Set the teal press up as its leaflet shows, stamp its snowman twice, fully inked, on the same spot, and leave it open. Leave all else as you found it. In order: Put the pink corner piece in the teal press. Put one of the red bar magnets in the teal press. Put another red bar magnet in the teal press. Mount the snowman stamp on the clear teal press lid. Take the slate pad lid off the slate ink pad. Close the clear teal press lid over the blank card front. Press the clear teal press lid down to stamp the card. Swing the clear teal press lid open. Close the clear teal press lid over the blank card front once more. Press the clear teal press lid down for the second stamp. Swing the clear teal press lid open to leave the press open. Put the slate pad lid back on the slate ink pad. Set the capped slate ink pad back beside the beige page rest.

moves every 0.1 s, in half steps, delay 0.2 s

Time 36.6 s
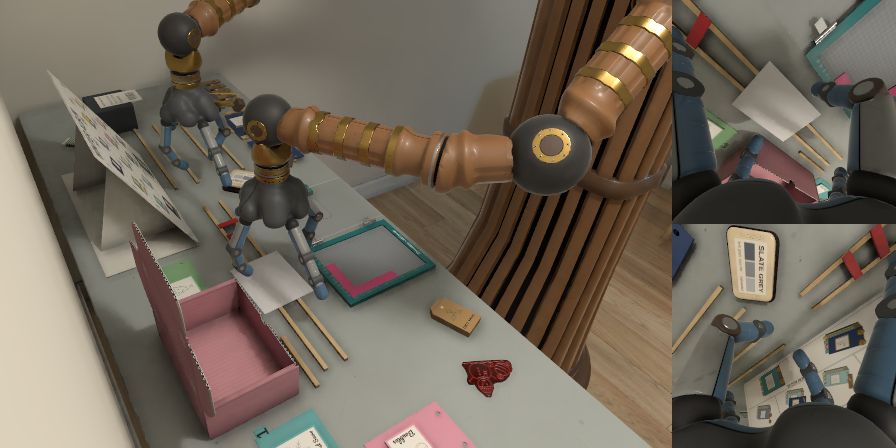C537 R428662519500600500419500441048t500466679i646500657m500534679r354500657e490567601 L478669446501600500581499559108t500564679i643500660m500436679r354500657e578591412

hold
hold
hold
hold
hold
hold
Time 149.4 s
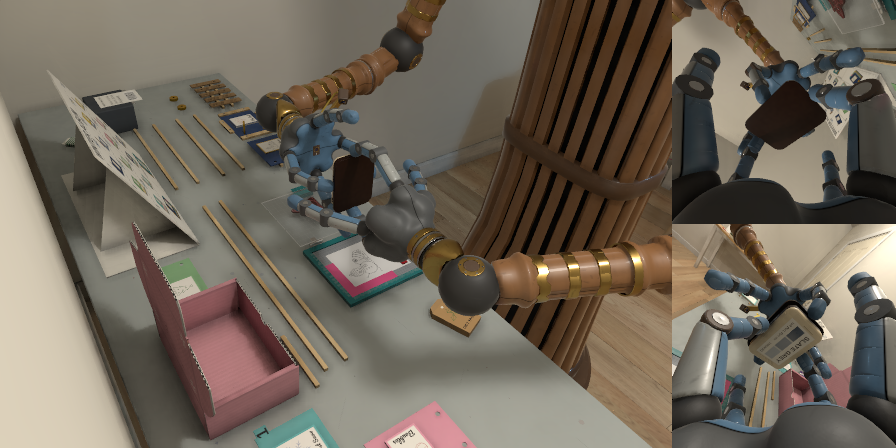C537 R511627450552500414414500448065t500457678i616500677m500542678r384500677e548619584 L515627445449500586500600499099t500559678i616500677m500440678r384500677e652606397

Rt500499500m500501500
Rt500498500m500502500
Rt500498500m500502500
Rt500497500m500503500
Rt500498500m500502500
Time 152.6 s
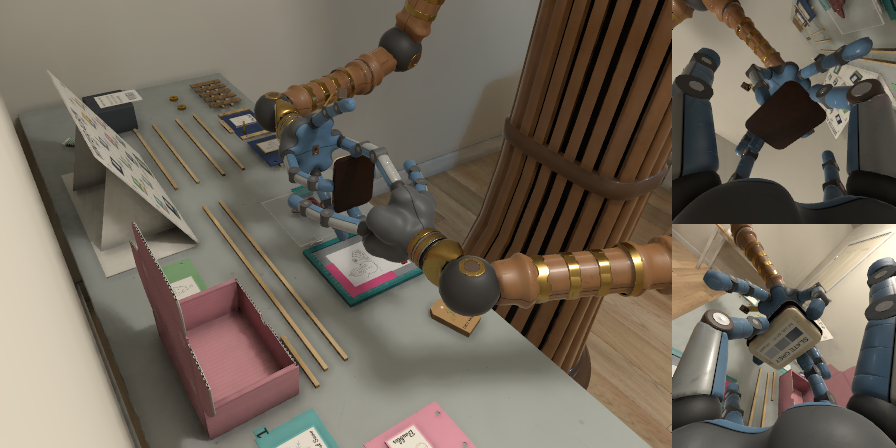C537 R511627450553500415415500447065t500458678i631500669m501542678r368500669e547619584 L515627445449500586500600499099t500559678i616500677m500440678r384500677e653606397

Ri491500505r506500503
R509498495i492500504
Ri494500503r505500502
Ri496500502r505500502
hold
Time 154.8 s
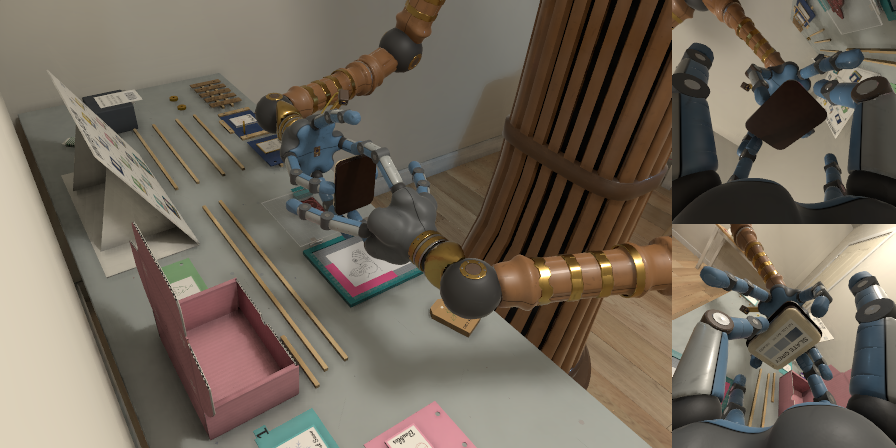C537 R512627449553500415415500447065t500457678i616500677m499542678r384500677e547619583 L515627444449500586500600500120t500570679i626500672m500431679r374500672e653606397

Li508500493r490500492
L504498499i505500496r495500495
L508498491r497500497
L515498481e505492490
L523498466e510488486
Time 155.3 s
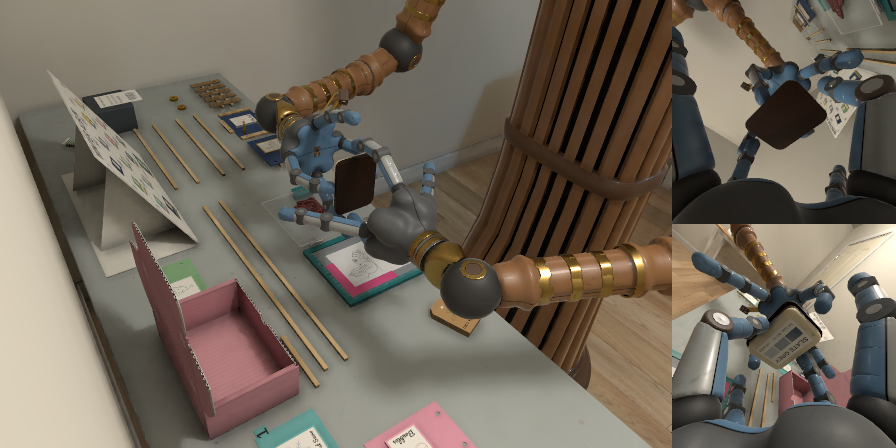C537 R512627449553500415415500447065t500457678i615500677m500542678r384500677e547619583 L515627444449500586500600500127t500574679i644500659m500427679r358500661e653606397

R495502510503498503500 L534498460497500499500t500505500m500494500e520486483
R483510526510494512500 L542496468492500496500t500511500m500489500r496500496e533480479
R467518548517490520500 L559492467487500492500m500490500r496500496e551468469
R454524567522488529500 L579490458481502487500e571452459
R445530578526484536500e416446552 L593488450477502486500e582438455
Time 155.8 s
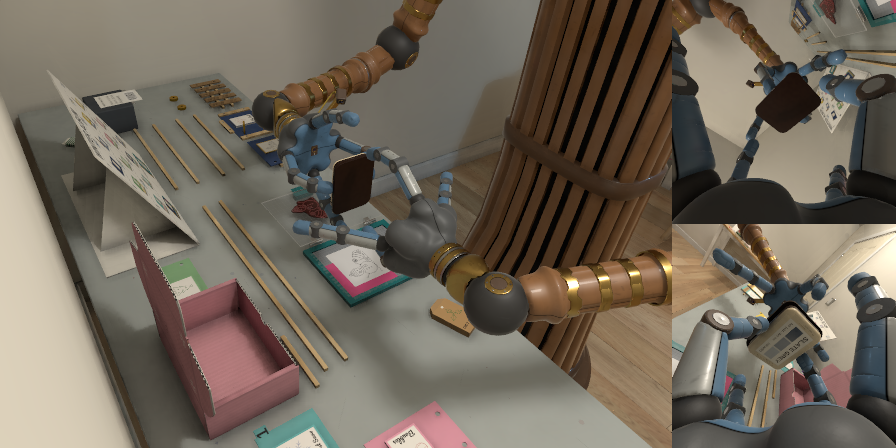C537 R510629451554505416416498446065t500457678i615500677m500542678r384500677e544617586 L522627435448503586501600497138t500579679i646500658m500422679r357500660e659603394

R440534582529482539500e413436550 L601488447474502485500e585428457
R438534584529482539500e418434545 L602490445476502483500e584422461
R440534584529482539500e427436542 L604490444476502483500e580418467
R440536584531482538500e436436537 L600488445476502484500e575418472
R440536584531482538500e443438531 L593488450477502486500e567422479
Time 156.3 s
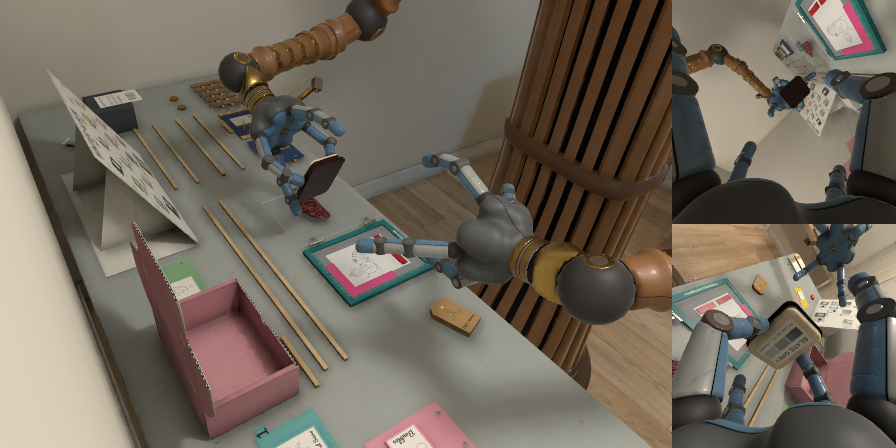C537 R495639472558542430427487432065t500457678i615500677m500542678r384500677e523603599 L547625422450528582515596477149t500584679i646500658m500416679r357500660e683586384

R440536582531482538500e448440529 L578490461482502489500e550436486
R442536583532482540500e455442529 L556494472487502492500
R442536583530482541500e462446527 L533496483492502494500
R442538583529482539500e467450523
R444542581531484538500e472454519 L502498499
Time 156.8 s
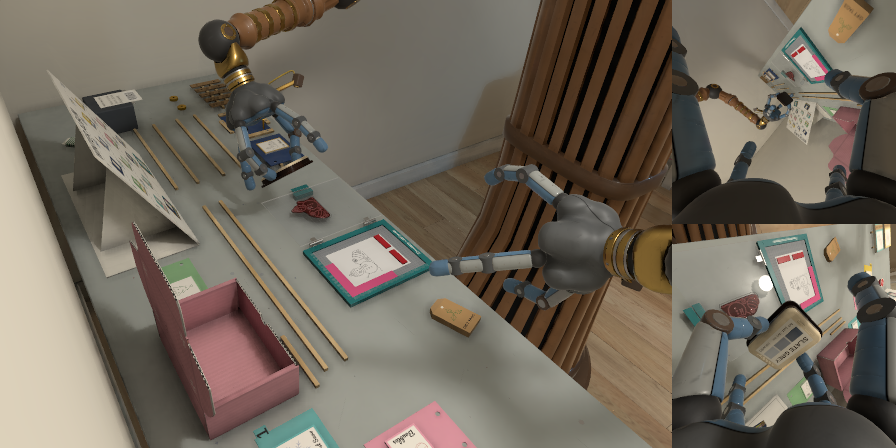C537 R479649493547575453444485419065t500457678i615500677m500542678r384500677e509587609 L569624410454547575526588460149t500584679i646500658m500416679r357500660e701567380

R446544580532484540500e476460518
R448544575529482539500e481466514
R455542569528484535500e487474511
R464534558522488529500e489480506
R473526542515492522500
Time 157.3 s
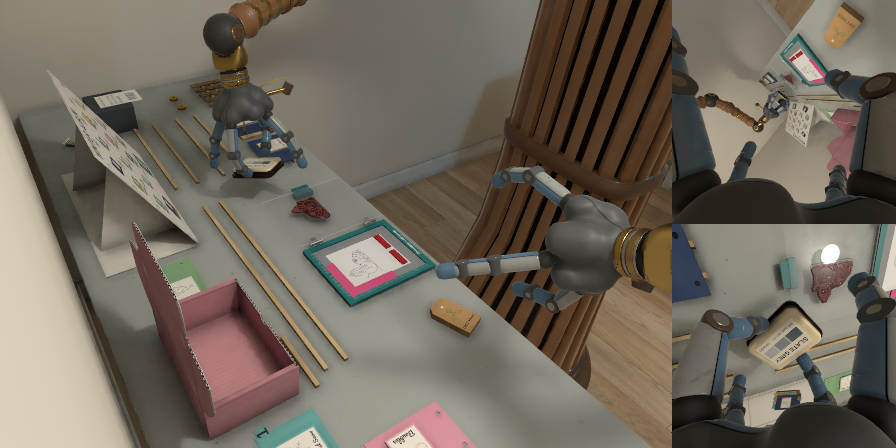C537 R461663518516598486465493406065t500457678i615500677m500542678r384500677e503576615 L571624408456550575527587458149t500584679i646500658m500416679r357500660e702566379

R484516524511496513500
hold
hold
hold
R503498501
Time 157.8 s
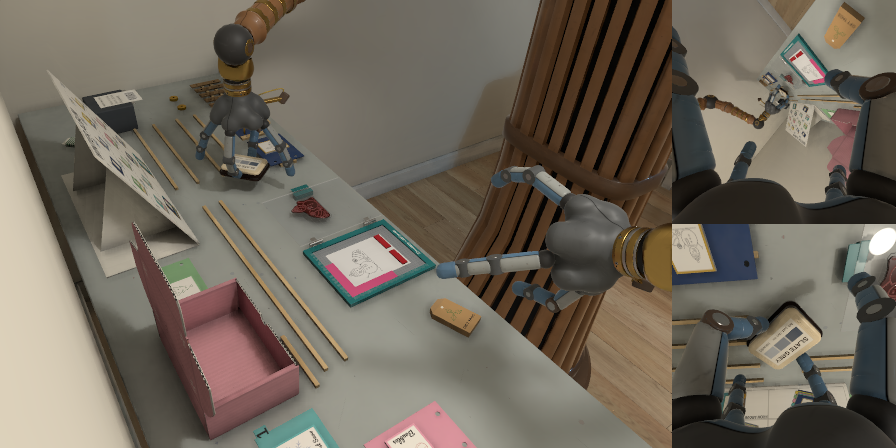C537 R453670528500600500473500404065t500457678i615500677m500542678r384500677e502573617 L571624408456550575527587458149t500584679i646500658m500416679r357500660e702566379

R503502501t500508498m501490497
R503516501t500506498m501492497
R503532501t500505498i501500500m501494498r499500499
R503540501t500504499i504500498r496500498
R501540502t500502500i507500497m500497500r493500497
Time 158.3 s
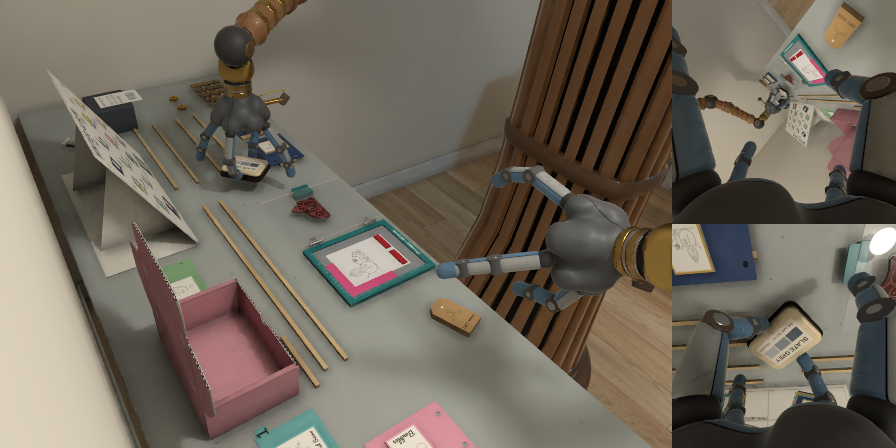C537 R453671528500600500472500404065t500457679i615500677m501542678r384500677e502573616 L571624408456550575527587458149t500584679i646500658m500416679r357500660e702566379

R501530502i511500495r489500495
R503520501t500502499i507500496m499498499r493500496
R503510501t500501499i499500500m500499499r502500501
Rt500499500m500500499r507500503
Rt500499500i494500503m500501500
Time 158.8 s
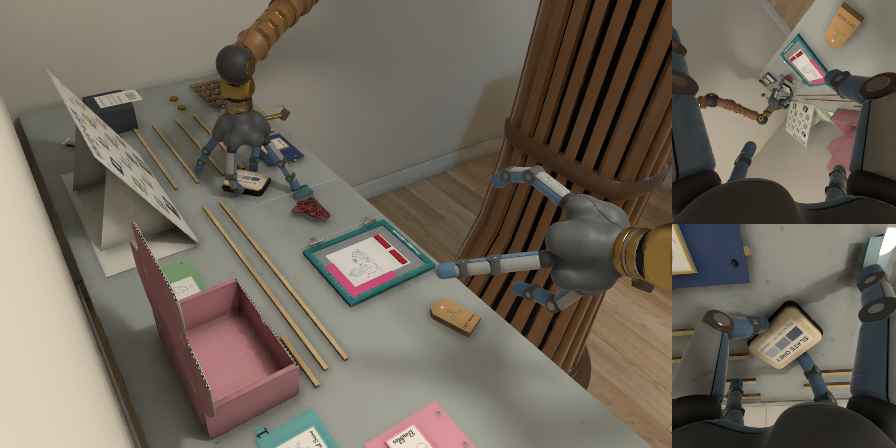C537 R453680528501600500472500404067t500457679i626500672m501543679r375500673e504577614 L571624408456550575527587458149t500584679i646500658m500416679r357500660e702566379

R501502502t500498500i494500503m500502500
Rt500497500m500502500
Rt500494500i497500502m500506500r496500498
Ri509500495r486500492
Rm499504500r480500488
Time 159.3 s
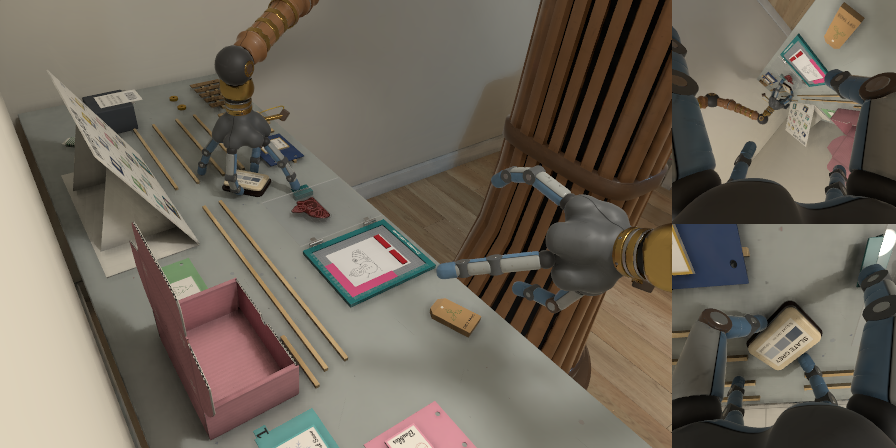C537 R454681528502600499472500404072t500453679i625500672m501546679r381500675e504578613 L571624408456550575527587458149t500584679i646500658m500416679r357500660e702566379

Ri519500486r481500487
Ri517500486r487500491
Ri512500490r492500494
Ri504500497r496500496
Rr498500498
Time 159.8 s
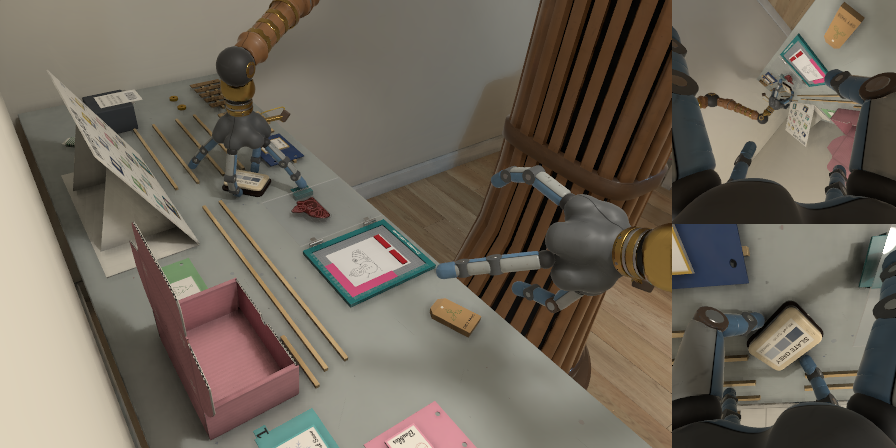C537 R453681528501600500472500404081t500449679i645500658m500550679r357500660e504578614 L571624408456550575527587458149t500584679i646500658m500416679r357500660e702566379

hold
hold
Rr495500496
R501498502
Rr497500497
hold
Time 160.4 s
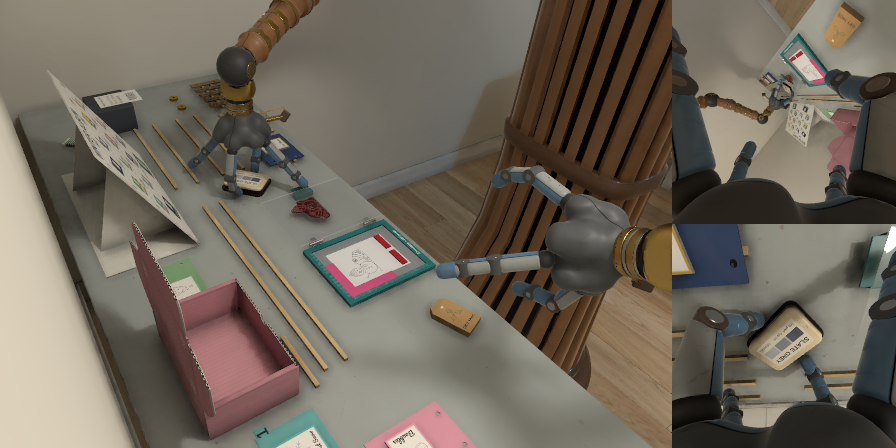C537 R453681528500600500472500404081t500449679i647500657m500550679r357500660e504578614 L571624408456550575527587458149t500584679i646500658m500416679r357500660e702566379

R500498500
hold
hold
R501474502
R501448504
